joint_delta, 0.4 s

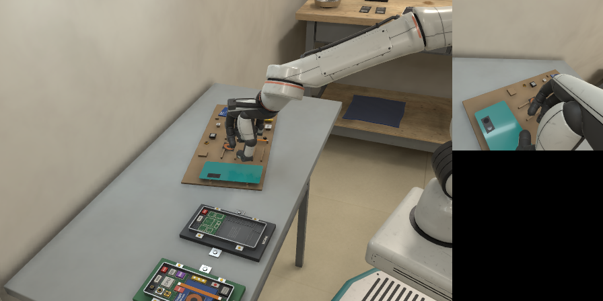R joints -36 -1 115 -53 53 76, 551 253 57, 8 19 -98, 89 -46 -1, 18, tips 24 39 154, 24 95 156, 9 62 105, -14 57 94, -31 55 85. Torso joints 345. Base. Camera -74 927 706, 58 -58 -57, -74 -67 -5

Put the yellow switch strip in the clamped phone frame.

R656464537717334148499t500500500i501500500m499500500r500500500l500500500 B500500500
